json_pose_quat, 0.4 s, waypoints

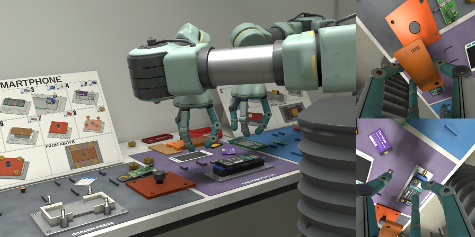R 417 -169 101, 0 0 -100, -89 45 0, 55, tips 0 -63 147, 19 10 147, -19 10 147. L 487 13 106, 0 0 -100, 89 -45 0, 55, tips 0 47 148, 23 -20 146, -21 -20 147. Base. Camera -11 897 379, 51 -83 -20, -86 -51 -5
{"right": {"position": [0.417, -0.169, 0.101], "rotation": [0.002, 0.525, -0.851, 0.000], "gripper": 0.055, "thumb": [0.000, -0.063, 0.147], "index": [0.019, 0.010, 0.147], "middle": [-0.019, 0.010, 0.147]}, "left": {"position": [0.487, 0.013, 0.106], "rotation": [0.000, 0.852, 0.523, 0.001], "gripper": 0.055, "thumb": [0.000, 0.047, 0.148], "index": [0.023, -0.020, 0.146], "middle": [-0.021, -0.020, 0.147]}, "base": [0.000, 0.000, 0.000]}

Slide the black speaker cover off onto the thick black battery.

{"right": {"position": [0.422, -0.066, 0.078], "rotation": [-0.001, 0.528, -0.849, -0.003], "thumb": [0.000, -0.063, 0.146], "index": [0.019, 0.011, 0.147], "middle": [-0.019, 0.011, 0.147]}, "left": {"position": [0.548, 0.109, 0.110], "rotation": [0.001, 0.849, 0.528, 0.002], "gripper": 0.042, "thumb": [0.000, 0.013, 0.139], "index": [0.013, 0.003, 0.139], "middle": [-0.012, 0.004, 0.139]}, "base": [0.000, 0.000, 0.001]}
